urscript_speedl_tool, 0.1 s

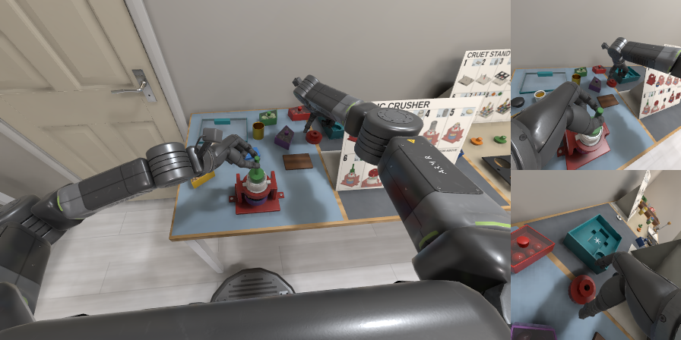R 261 532 612, 0 100 0, 94 0 34, 96, tips 15 -9 124, 24 102 126, 6 103 125, -10 40 66, -22 39 60. L 1 394 319, 75 66 0, -1 1 -100, 2, tips 16 -34 124, 16 -57 125, 6 -45 62, -10 -43 56, -22 -42 51. Base. Head -5 53. Camera 598, 0 81 59, 100 0 0

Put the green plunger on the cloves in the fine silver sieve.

speedl(in_tool([0.000, 0.000, 0.000, 0.00, 0.00, 0.00]), a=5) # right
rq_move(0) # right
set_thumb([0.000, 0.000, 0.000]) # right
set_index([0.000, 0.000, 0.000]) # right
set_middle([0.000, 0.000, 0.000]) # right
set_ring([0.000, 0.000, 0.000]) # right
set_little([0.000, 0.000, 0.000]) # right
speedl(in_tool([-0.052, 0.000, 0.049, 0.00, 0.00, 0.00]), a=5) # left
rq_move(255) # left
set_thumb([0.000, 0.000, 0.000]) # left
set_index([0.000, 0.000, 0.000]) # left
set_middle([0.000, 0.000, 0.000]) # left
set_ring([0.000, 0.000, 0.000]) # left
set_little([0.000, 0.000, 0.000]) # left
set_base([0.000, 0.000, 0.00])
set_head([0.00, 0.00])
